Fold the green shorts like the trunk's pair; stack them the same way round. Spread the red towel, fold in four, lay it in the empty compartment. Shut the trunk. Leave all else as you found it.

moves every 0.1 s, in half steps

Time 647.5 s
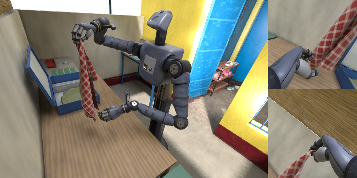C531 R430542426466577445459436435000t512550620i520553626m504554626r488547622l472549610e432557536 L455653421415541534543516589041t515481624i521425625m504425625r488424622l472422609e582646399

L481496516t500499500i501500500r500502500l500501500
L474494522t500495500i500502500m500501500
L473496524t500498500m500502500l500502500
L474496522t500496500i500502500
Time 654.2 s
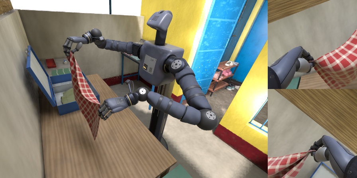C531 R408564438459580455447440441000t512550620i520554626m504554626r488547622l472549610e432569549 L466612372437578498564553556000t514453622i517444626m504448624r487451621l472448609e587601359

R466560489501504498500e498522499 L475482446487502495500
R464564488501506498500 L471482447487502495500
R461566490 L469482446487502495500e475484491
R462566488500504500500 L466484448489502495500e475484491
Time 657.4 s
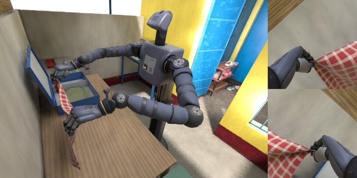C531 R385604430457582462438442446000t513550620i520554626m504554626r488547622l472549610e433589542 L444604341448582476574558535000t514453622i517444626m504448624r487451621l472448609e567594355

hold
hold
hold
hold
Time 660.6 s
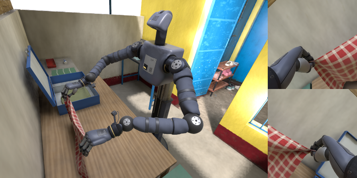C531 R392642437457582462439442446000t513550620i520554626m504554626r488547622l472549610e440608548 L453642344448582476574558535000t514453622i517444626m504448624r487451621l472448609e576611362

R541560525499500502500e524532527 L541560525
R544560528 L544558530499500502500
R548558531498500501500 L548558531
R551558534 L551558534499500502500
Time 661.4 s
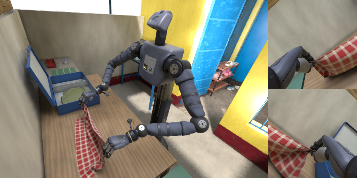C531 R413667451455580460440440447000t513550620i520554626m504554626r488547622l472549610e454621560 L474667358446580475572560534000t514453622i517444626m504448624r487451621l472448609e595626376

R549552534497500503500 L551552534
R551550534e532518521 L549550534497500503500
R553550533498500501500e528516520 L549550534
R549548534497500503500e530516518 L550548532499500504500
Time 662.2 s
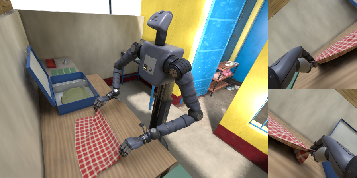C531 R433685464452577458442436449000t513550620i520554626m504554626r488547622l472549610e467629569 L493685371441576473569564533000t514453622i517444626m504448624r487451621l472448609e611643415

R538530527499500502500e522508510 L541532525e465538673
R538530527499500502500e520508509 L543532526e464518635
R539528525498500501500 L539526525497500503500e475504595
R536522522 L536524522e488498563
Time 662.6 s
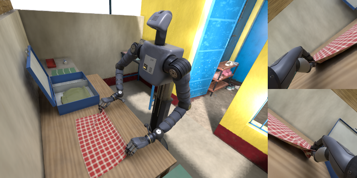C531 R442692470451575456443434450000t513550620i520554626m504554626r488547622l472549610e472630572 L503692377441575472568566532000t514453622i517444626m504448624r487451621l472448609e605647445

R532520519499500502500 L530520518e498494539
R525516515 L523514516499500502500e502494523
R518510511499500502500 L517510513e502496517
R509504506 L509506506499500502500e502498509
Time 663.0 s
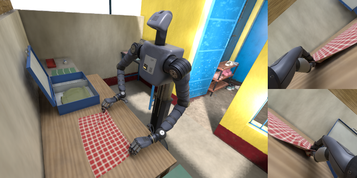C531 R447695473450574456444433451000t513550620i520554626m504554626r488547622l472549610e474631573 L508695380440575472568567532000t514453622i517444626m504448624r487451621l472448609e605646452

hold
hold
hold
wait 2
Rt506516492i499483492m501491495r500501500l500501500 Lt504479489i502518492
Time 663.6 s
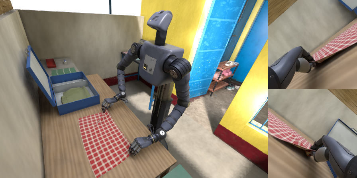C531 R447695473450575456444433451000t512550620i520554626m504554626r488547622l472549610e475631573 L508695380439574472567567532000t514453622i517444626m504448624r487451621l472448609e605646452

Rt504505498i500491496m501496497r500505500l499505500 Lt503491496i502511495m501501499r500496500l500497500
Rt503491504i501500499m500501499r500510501l500507500 Lt501505501i502503498m501497501r500493500l500495500e508498492
Rt503486505i501503500m500503500r500510500l500508500 Lt501511503i502499500m500495502r500492500l500494500
Rt503484505i500502499r500506500 L502500501t500512503i502500500m500495502l500494500
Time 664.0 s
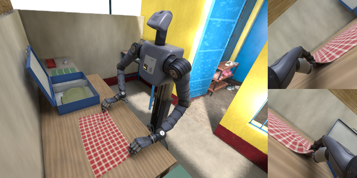C531 R447695473450575456444433451001t514540623i521557626m504557625r488557622l472557609e475631573 L508695380439574472567567531001t515460624i520443625m504444625r487444621l472443609e606646451

Rt503488503l500504500 Lt500510502i502500500
Rt501494501i500504500m500503500r500503500l500505500 Li501497500m500496500r500496500l500495500
Rt500498500r500503500 L500498500t500502500
R502498501t499497499i500505500m500505499r500506500l500506500 L502498501t500503500i500494500m500495500r500495500l500495500e508498492
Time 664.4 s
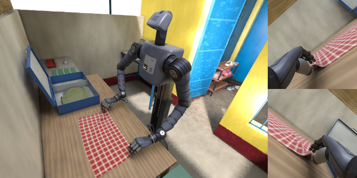C531 R447695473450575456444433451013t516533625i521560625m504560625r488560622l472562609e475631573 L508695380439574472567567532012t515467625i521441625m504440625r487439621l472438609e606646451

R501496502m500504500r500504500 L502498501e510498492
R501496502t500495500i500505500m500506500r500506500l500506500 L502496501t500505500i500494500m500495500r500494500l500494500e505498497
R501496502 L502496501
R501496502t500494500i500506500m500506500r500506500l500506500 L504496501t500506500i500494500m500494500r500494500l501494500
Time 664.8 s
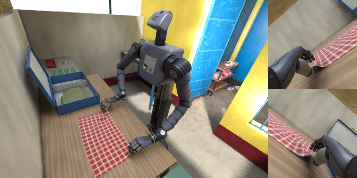C531 R448694474450575456444433451023t515528624i521566625m504566625r488567622l472569609e475631573 L509694380439574472567567532023t515472625i521434625m504434625r487433621l472431609e607645450

R501496502t500496500 L504496501i500496500m500496500
R503496505t500495500i500505500m500505500r500505500l500505500 L506496500t500505500i500495500m500495500r500496500l500495500
R506496510501500498500r500503500 L510496501501500498500
R509494515503500497500t500495500i500504500m500504500r500504500l500504500 L516494502503500497500t500505500i500496500m500496500r500496500l500496500
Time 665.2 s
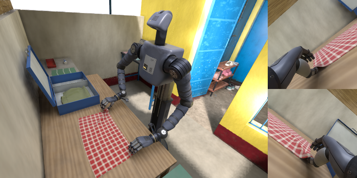C531 R449693475451575457443434450034t515523624i521571625m504572625r487572622l472574610e475630575 L510694381440575472568566532033t515477625i521429625m504429625r487429621l472426609e609644450

R512492518503500497500t500497500 L521492506503500495500
R513492520503500497500t500496500i500504500m500504500r500504500l500504500 L526492505t500505500i500496500m500496500r500495500l500496500
R513492520503500497500t500497500 L526492503501500496500
R512490518503500497500t500495500i500504500m500504500r500504500l500504500 L520490501501500496500t500504500i500496500m500496500r501496500l500496500
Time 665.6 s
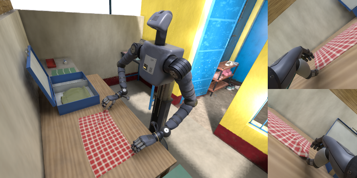C531 R452692480453578458442437449042t515518624i521575625m503576625r487576622l472578610e475627578 L516692381443577473570563533043t515482625i521424625m504424626r487423621l472422609e616641448

R509488515503500497500i500503500 L514488502501500496500m500497500
R502484507503500495500 L506484500503500495500r500498500
R495476497506500493500 L495474497504500491500
R485462486508500494500i500501500r500501500l500501500 L484462492504500491500t500501500i500499500m500499500l500499500
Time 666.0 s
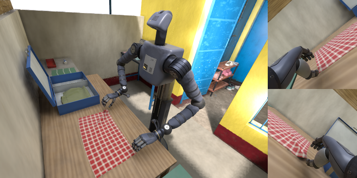C531 R452687481456581461439441447048t515515624i521578625m503578625r487579622l472581610e474624581 L516687381447581475573559534047t515484625i521422625m504422626r487421621l472420609e624636438

R481450478508500492500 L474452487504500491500e542444331
R477444477507500489500m501501500 L471446486505500489500r500499500e517438325
R473442476506500491500 L469444486505500489500e494438341
R473448478508500492500t500499500i500501500m500501500 L468448488505500489500t500501500i500499500l500499500e478446372
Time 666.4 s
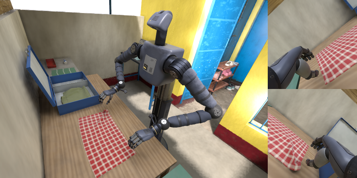C531 R447676476461586466436449443049t515515624i521578625m504579625r487579622l472581610e468619581 L510676378453586478577552537048t515485625i521421625m504421626r487420621l472419609e629624403

R476456479508500492500 L472454489505500489500
R485468486506500493500 L482468491504500491500
R493486494 L493486496
hold
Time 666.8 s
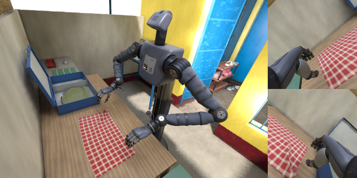C531 R444670473465588469434453442050t515514624i521579625m504579625r487579622l472581610e464617580 L507671377458588480580547538050t515485625i521421625m504421626r487420621l472418609e624617388

hold
hold
R494510492504504493500m500501500r500501500l501501500 L487508493504498493500t500501500m500499500r500499500
R486518484510508486500t500499500i500501500r500502500l501502500 L473518485508494486500i500499500m500498500l500499500
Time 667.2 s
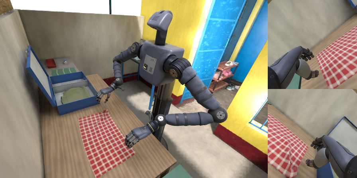C531 R443672473467590472431457442050t515514624i521579625m504580625r487580622l472582610e464617579 L505672376461590481581543540050t515486625i521421625m504421626r487420621l472418609e623617387

R479524478512510485500 L464524480508494484500
R477528477512510485500t500498500i500502500m500501500e479516461 L464528480509494482500t500502500i500498500r500499500l500499500
R477530477510508484500 L464528480509492482500l500499500
R477530477510508484500m500502500r500501500l500501500 L462530480510492484500m500499500r500498500l500499500
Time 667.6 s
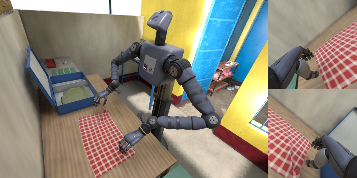C531 R439678468477596482423470444053t515513624i521581625m504581625r487581622l473583610e460621571 L498678372474596486583529547053t514488625i521419625m504419626r487419621l472417609e611621380

R477530477510510484500m500501500 L462532480510494484500
R479532478512510485500t500499500i500501500m500501500r500502500l500501500 L464532480508494484500t501501500i500499500m500499500l500499500
R478532480512508485500r500501500 L468530481508492484500m500499500
R480530482510508486500 L473530485508492484500
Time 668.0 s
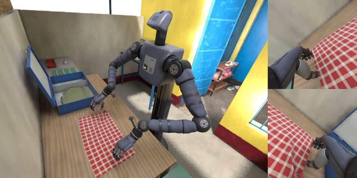C531 R434685464487599492416485447055t515512624i521582625m504582625r487583622l473585610e457624562 L491686368487599492583515553055t515488625i521418625m504418626r487418621l472415609e598626378

R481532487507506487500 L478530488507494487500
R482532489506504491500 L480530489506498491500
R484530490506504493500 L482530489506498493500
R487528488504504493500 L484530490504498493500
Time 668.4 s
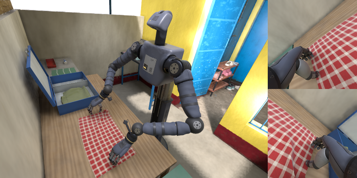C531 R431692461494600497414493450055t515512624i521582625m504582625r487583622l473585610e456627555 L487692366494600497583507556055t515488625i522418625m504418626r487418621l472415609e590629378

R487524493504504493500 L489526493504498493500
R491520496504502493500 L491518494504498493500
R494510498
L498502499
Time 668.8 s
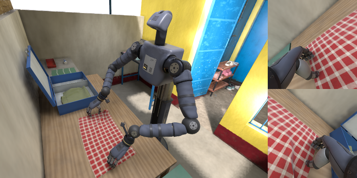C531 R429696460498600499413498451055t515512624i521582625m504582625r487583622l473585610e456628552 L485696365498600499583502556055t515488625i522418625m504418626r487418621l472415609e586631378

hold
hold
hold
hold
R500506500e495496497 L500504500
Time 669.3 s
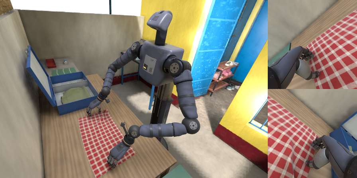C531 R429696460498600499413498451055t515512624i521582625m504582625r487583622l473585610e456628552 L485696365498600499583502556055t515488625i522418625m504418626r487418621l472415609e586631378

R500510500 L501508498
R500512500 L501512498
R502514501 L500512500
R500512500 L500512500
